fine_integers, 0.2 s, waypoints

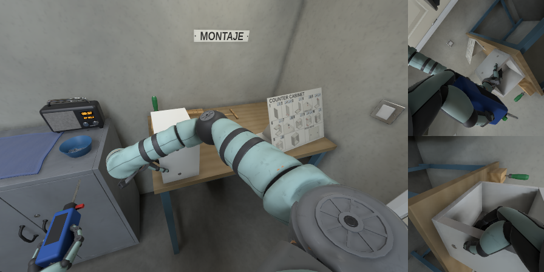R 516 -208 87, -35 -62 -70, 91 -41 -10, 14, tips 13 26 105, 18 52 106, 3 53 105. L 398 98 176, 94 -35 0, 35 94 0, 37, tips 16 -12 104, 18 -61 106, 4 -61 105. Base. Head -38 35. Camera 93 -53 584, 61 -50 -61, -61 -79 4
51649,-20753,8688,21674,14692,-9852,1425,1274,2565,10475,1795,5229,10582,345,5272,10520,39763,9774,17631,2789,15501,-2835,3652,1620,-1187,10410,1797,-6129,10562,380,-6068,10490,0,0,0,-6574,6114

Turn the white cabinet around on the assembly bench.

51582,-20777,8669,21677,14685,-9853,0,1474,4165,9875,1695,3829,10082,345,4472,10220,39714,9797,17698,2792,15492,-2831,2189,1576,-2989,10110,1761,-4681,10153,382,-5177,10134,-3,12,0,-6571,6114
